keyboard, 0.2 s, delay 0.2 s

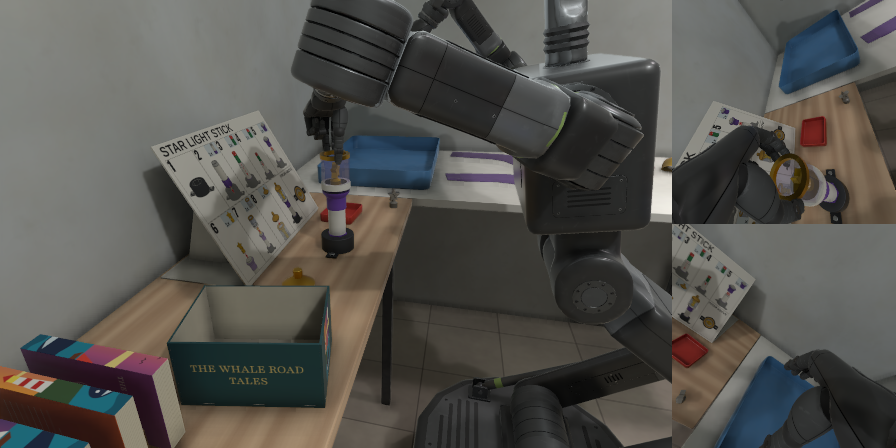R 183 82 1214, 0 100 0, -96 0 29, 96, tips 15 -12 123, 21 106 124, 4 106 125, -13 107 122, -28 104 102. L -10 203 841, 0 100 0, 20 0 -98, 54, tips 15 -12 124, 24 -81 125, 6 -81 125, -10 -43 56, -22 -41 51. Base. Camera 415, -1 39 92, 100 3 0

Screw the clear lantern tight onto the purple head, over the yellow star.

R> w1 L> e22 x15
